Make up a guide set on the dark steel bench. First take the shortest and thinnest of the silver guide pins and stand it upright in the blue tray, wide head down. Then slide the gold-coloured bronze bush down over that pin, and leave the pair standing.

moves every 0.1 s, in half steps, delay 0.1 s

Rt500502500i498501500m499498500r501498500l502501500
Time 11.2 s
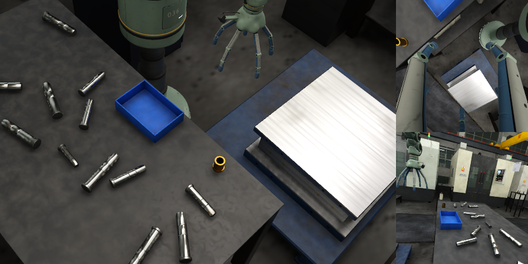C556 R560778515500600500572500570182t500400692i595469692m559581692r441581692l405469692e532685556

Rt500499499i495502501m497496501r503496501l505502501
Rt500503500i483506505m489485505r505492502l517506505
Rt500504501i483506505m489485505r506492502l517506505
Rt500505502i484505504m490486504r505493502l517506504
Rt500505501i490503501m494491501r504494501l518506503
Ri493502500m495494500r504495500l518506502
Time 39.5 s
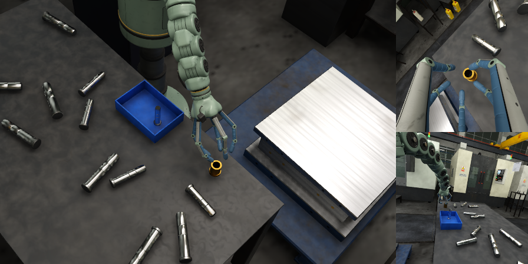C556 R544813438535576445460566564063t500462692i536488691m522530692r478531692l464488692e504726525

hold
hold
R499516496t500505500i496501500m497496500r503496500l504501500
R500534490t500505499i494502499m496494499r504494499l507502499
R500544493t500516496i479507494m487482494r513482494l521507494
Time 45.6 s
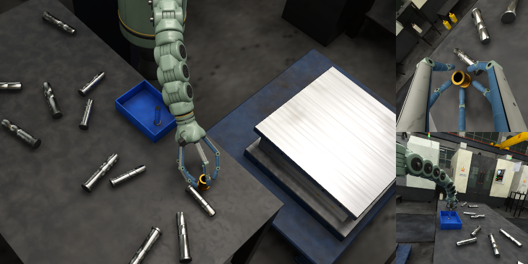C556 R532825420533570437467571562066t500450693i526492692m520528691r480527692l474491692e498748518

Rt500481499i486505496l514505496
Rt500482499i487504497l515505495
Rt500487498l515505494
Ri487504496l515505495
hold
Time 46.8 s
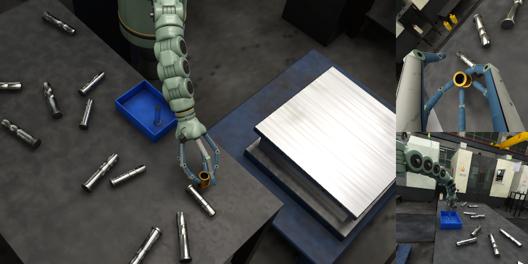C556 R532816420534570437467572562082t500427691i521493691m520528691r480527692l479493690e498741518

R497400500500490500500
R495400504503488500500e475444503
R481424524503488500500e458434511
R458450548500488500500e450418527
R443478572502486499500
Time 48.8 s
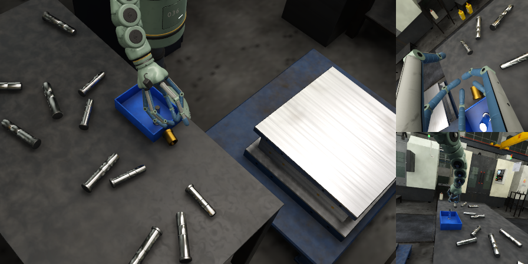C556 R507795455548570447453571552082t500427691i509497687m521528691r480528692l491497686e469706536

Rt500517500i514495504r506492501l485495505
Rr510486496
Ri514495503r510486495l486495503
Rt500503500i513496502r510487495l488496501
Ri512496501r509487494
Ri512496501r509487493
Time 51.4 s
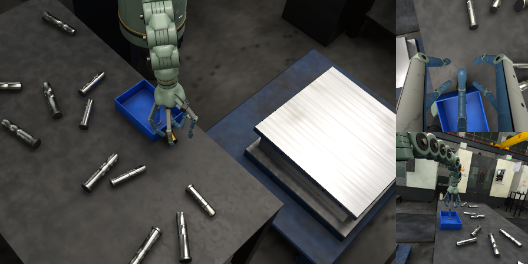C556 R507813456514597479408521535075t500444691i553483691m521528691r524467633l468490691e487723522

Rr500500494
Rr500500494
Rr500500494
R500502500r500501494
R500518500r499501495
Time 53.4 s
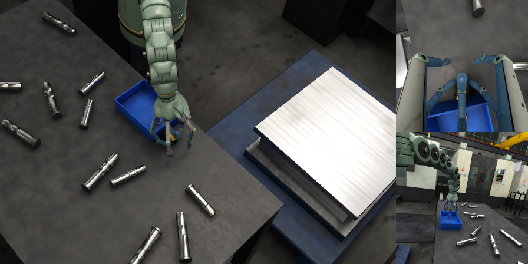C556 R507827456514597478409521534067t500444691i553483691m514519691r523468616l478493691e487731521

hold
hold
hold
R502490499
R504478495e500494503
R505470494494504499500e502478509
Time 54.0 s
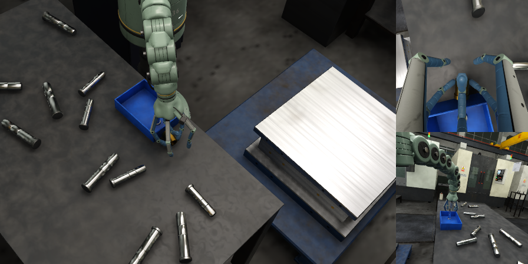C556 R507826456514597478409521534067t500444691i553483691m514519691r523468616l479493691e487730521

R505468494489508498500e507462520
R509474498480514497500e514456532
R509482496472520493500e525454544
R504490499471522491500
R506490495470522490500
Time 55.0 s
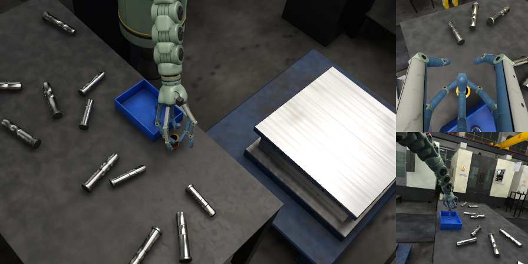C556 R510818450513579440425548546058t500444691i553483691m506509687r523468616l492497687e497723539

hold
R500500500
R496488495504502502500
R498482497509502506500
R508484504514502505500
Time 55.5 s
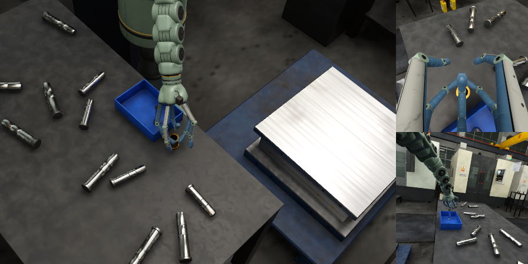C556 R510816450513579440425547547058t500444691i553483691m506508687r523468616l492497687e498719536

R507486510515502507500
R502480509520504510500
R498476507528506514500
R491478502521506512500
R489488498509504506500
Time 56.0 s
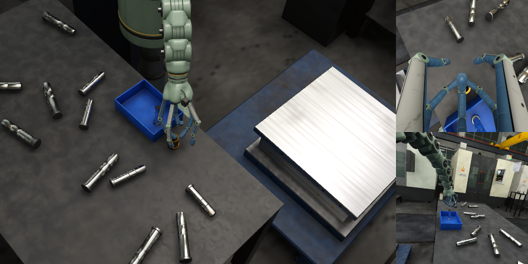C556 R510812452502590456424530557058t500444691i553483691m506508687r523468616l492497687e500715532

hold
hold
hold
hold
R504500505514502505500t500504500i496501500m514519504r483523550l476492504
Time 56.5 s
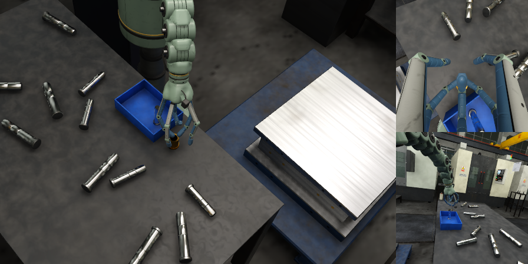C556 R509811452502590457424529558058t500444691i553483691m506508687r523468616l492497687e499715531

R502500509527504513500t500510500i491503500r457559575e504528465
R498500507528504514500t500512500i489504500e509538458
R494500505523506511500t500512500i489504500
R494500505518504507500t500511500i489504500
R497500502512502506500t500502499i496501499m497496499r501498499l504501499
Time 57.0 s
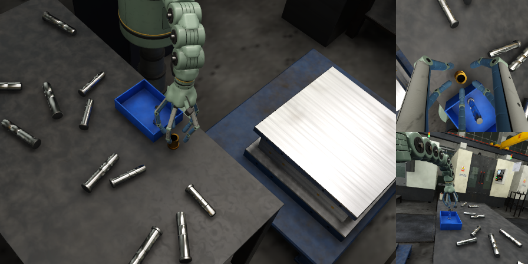C556 R508812456491597477424509565058t500461691i538488691m520527691r481527691l468490691e501725523

R497502502t500511497i483505496m489484495r511485495l519506495
R500500500501502502500t500504501i497501501m501501501r499501501l499500501
Rt500508499i490503499m497495499r503495499l506502499
Rt500498502i504499502m507509503r493509503l489496503
Ri503499501
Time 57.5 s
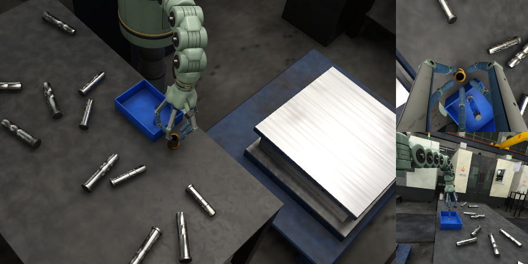C556 R507812456489597480425505566042t500469690i527491690m515521690r485521690l475492690e501728521

Rt500497501
R500506500t500501500i501500500m501501500r499501500l499500500
R501514502t500501500
R500526503
R498538501
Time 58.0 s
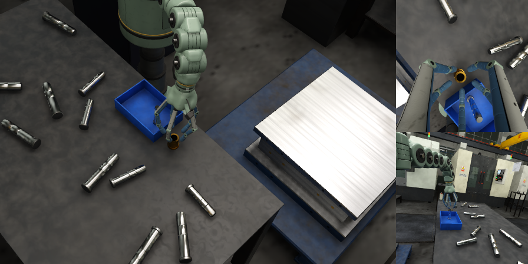C556 R507815456489597480425506566053t500468692i531490691m519527691r481526691l469490691e502729521

R500540500
R502534499
R502522499
hold
hold
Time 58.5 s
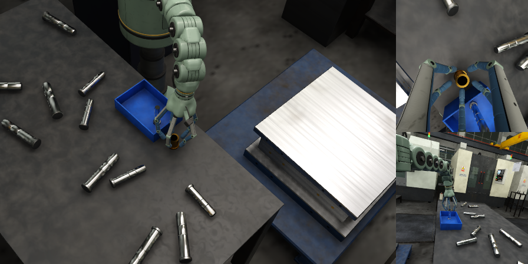C556 R508822456489597480425505566052t500468692i531490691m519527691r482525691l469490691e502733520

hold
Rt500506500i496501500m497496500r502497500l504501500
hold
Rt500506500i496501500m497496500r502497500l504501500
R500500500t500506500i496501500m497496500r502497500l504501500
Rt500505500i496501500m497496500r502497500l504501500
Rt500506500i496501500m497496500r502497500l504501500
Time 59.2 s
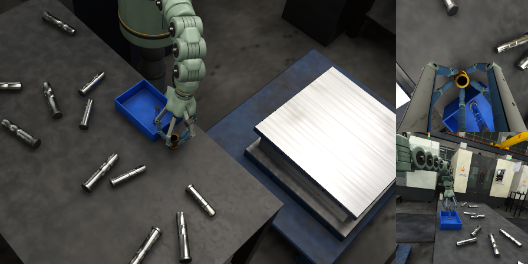C556 R507823456489597480425505566037t500477692i525492691m515521691r485521691l475492691e502733521

Rt500506500i496501500m497496500r502497500l504501500
Rt500500499i496501500m500499500r500501500l504501500
Rt500500499i496501500l499500500
Ri496501500l499500500
Rt500507498i495502498m495494498r504494498l507502498
Rt500512497i490503496m492489496r508489496l514504496
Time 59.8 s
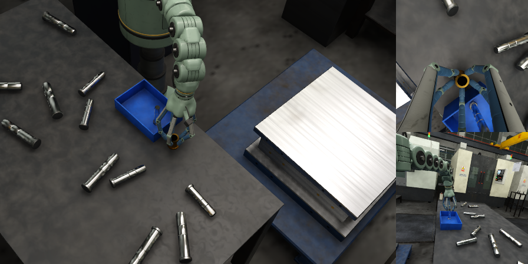C556 R507823456489597480425505566033t500480691i520494691m513518692r485520691l478493691e502733521

Rt500510497r507490497l512504496
Rt500510497i489504496m491488496r507490497l512504496
Rm492488495
Rr507490496
hold
R500492500
R500478500
R500458500t500511496i488504495r508489496l513504495
R500442500t500512496i486504495m490487494r509488495l515505495
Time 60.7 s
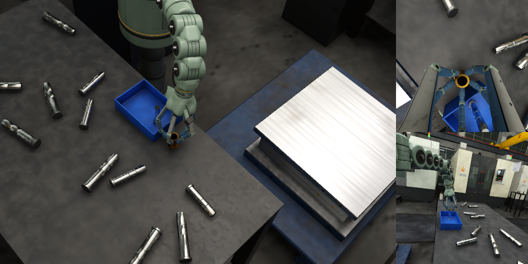C556 R507816456489597480425506566032t500480692i519494691m513518692r486520691l478493691e502730521

R496430501502500499500t500511497i488504496m492488495r508489496l513504496
R491422502t500512496i487504495m490487494r509488495l515505495
R480422507504500499500t500513495i485505494m489485493r510486494l517505494e487468502
R469428513t500514495i484505494m489484493e476464508
R454446519r511486494l517505494
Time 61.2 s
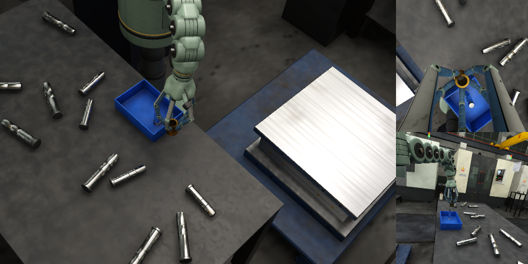C556 R504799458490598481425505566031t500480692i519494691m513518691r486520691l478493691e499719523

R445466523502500499500
R446484525504500499500l518505493
R456494518
R472496509
hold
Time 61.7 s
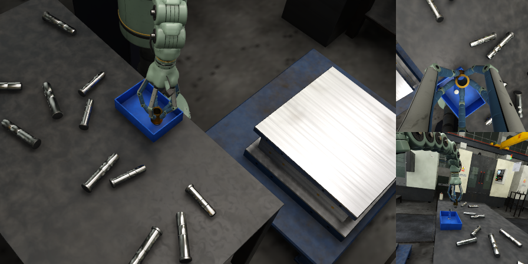C556 R491794462491598482425505566031t500480692i519494691m513518691r486519691l478493691e491708527

hold
hold
hold
hold
R502502516
R504502532
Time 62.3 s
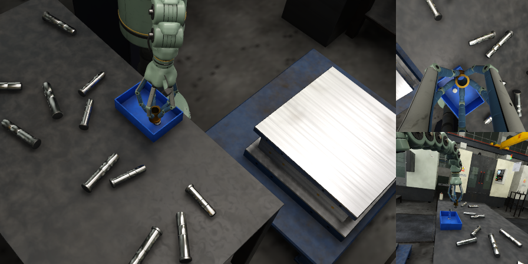C556 R491795464491598483425504566031t500480692i519494691m513518691r486519691l478493691e492707528

R505498541
R505500544
R505502541
R505504541
R504508532
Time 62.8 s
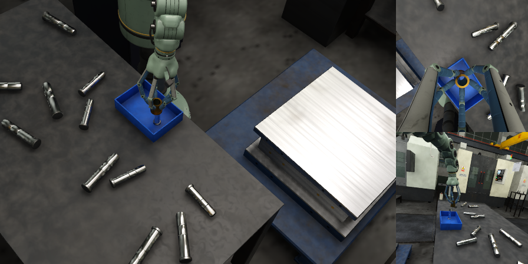C556 R492796474491598482425505566031t500480692i519494691m513518691r486519691l478493691e496697536

R502512516
R500516507
R500510503
R501508502
R500508500
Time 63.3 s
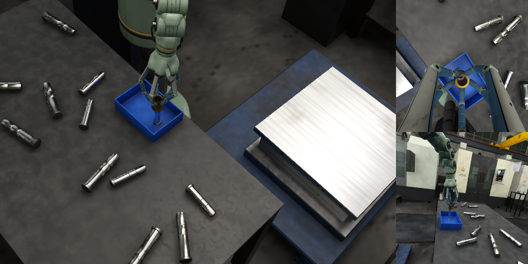C556 R493799477491598483425504566031t500480692i519494691m513518691r486519691l478493691e497697537

R500508500
R500506500
R500504500
hold
hold
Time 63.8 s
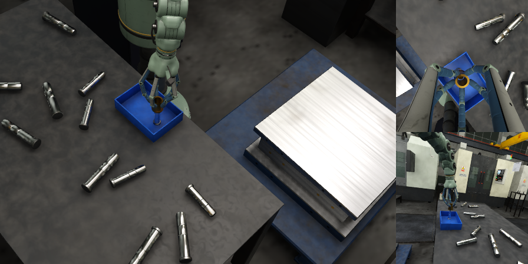C556 R493801477491598483425504566031t500480692i519494691m513518691r486519691l478493691e497699537

hold
R500512500
R500528500
R500538500
R500540500
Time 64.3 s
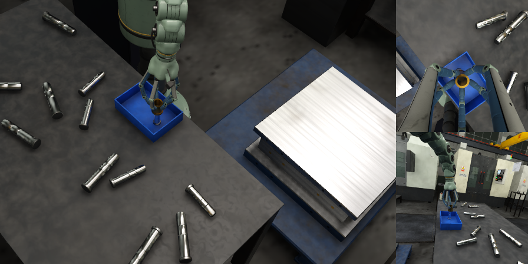C556 R493806477491598483425504566031t500480692i519494691m513518691r486519691l478493691e497702535

R501542502
R501542502
R500540500
R498538501t500513495m490484493r512485493
R500530503
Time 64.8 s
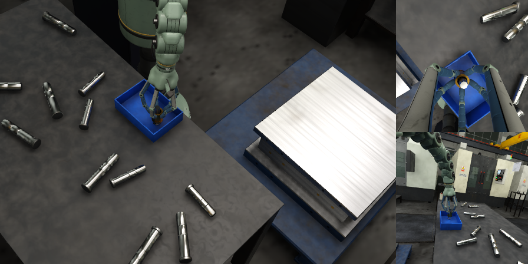C556 R493817477491598483425504566031t500480692i519494691m513518691r486519691l478493691e497709533

R500520503
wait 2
Rr511486494l517505494
hold
R500502500t500510497i488504496m492488496r509489496l513504496
Rt500503499i496501499m497496499r503496499l505501499
R500500500t500499500i501500500m500501500r500501500l499500500
Rt500499500i501500500m501501500r499501500l499500500
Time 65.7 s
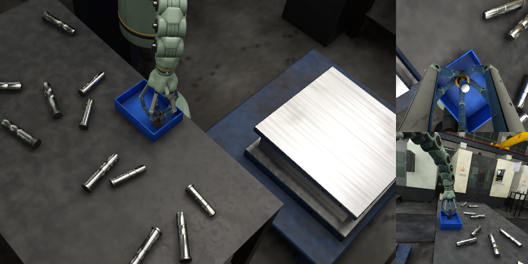C556 R493819478491598483425504566034t500479692i521493691m514519692r485521691l477493692e497710532

R502500499t500498500i501500500m501501500r499501500l498500500
R502492499t500498500i502499500m501502500r499502500l498499500
R500482500t500494500i504499500m502503500r497504500l496499500
R500464500i504499500l497499500
R500450500i503499500r499502500l499500500
R500434500r501499500
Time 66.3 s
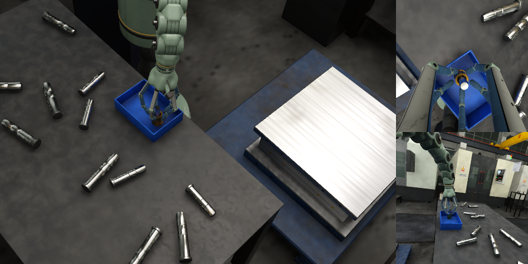C556 R493814477491598483425505566045t500472692i525492691m516522692r482525691l473491692e497705534

R500422500r502498500
R500422500i501500500
R498430501
R499442498
R500454500
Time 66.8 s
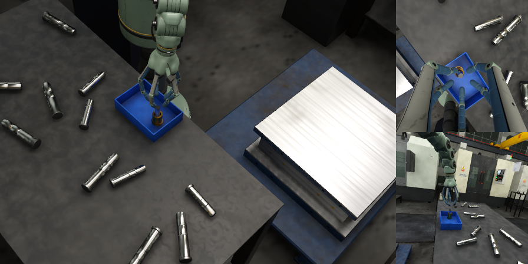C556 R493795478491598483425505566043t500472692i526491691m516522692r483523691l473491692e497694539

R502472499
hold
hold
hold
hold
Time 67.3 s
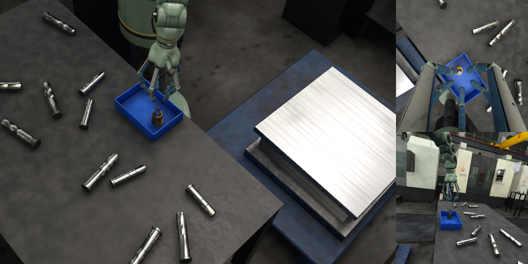C556 R493790477491598483425504566043t500472692i526491691m516522692r484523691l474491692e497693539

hold
hold
hold
hold
hold
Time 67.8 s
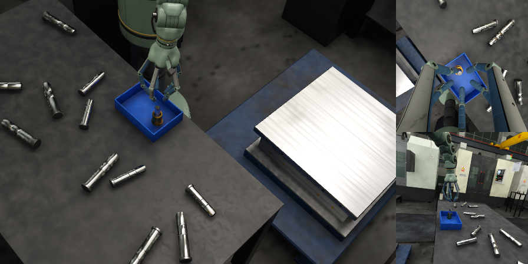C556 R493790478491598483425504566043t500472692i526491691m516522692r484523691l474491692e497693539

hold
hold
hold
hold
hold
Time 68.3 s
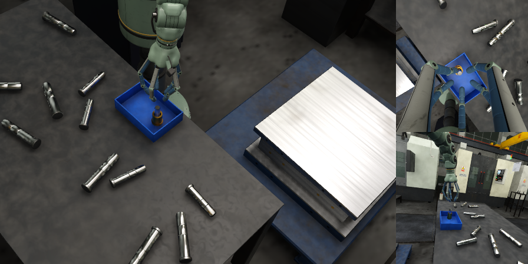C556 R493790477491598483425504566043t500472692i526491691m516522692r484523691l474491692e497693539

done
